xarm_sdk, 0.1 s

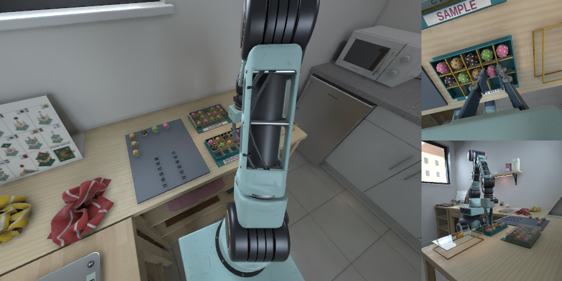R 447 -208 52, 0 -1 -100, 10 -100 1, 27. Base. Camera -7 107 626, 62 -23 -75, -35 -93 0
arm.set_servo_cartesian([447.2, -208.1, 51.5, 179.3, 0.0, 5.6])
arm.set_gripper_position(168)
base.move(0.0, 0.0, 0.0)

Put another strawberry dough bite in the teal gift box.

arm.set_servo_cartesian([447.3, -208.1, 51.7, 179.3, 0.0, 5.6])
arm.set_gripper_position(211)
